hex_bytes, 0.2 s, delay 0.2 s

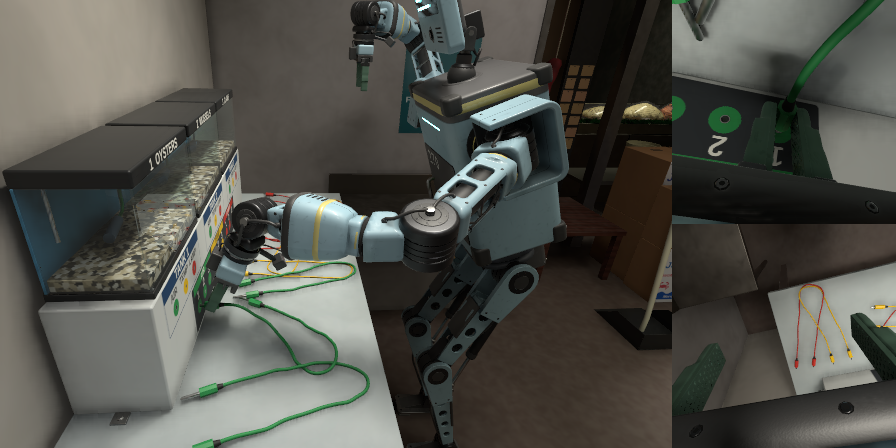R 88 143 1388, 0 100 0, 7 0 -100, 110. L -233 491 665, -46 89 -4, 8 -1 -100, 15. Base. Camera 545, 1 42 91, 100 -3 0

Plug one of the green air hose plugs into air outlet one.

8008008008008008000008267FE7EE800800800FF88048007FE
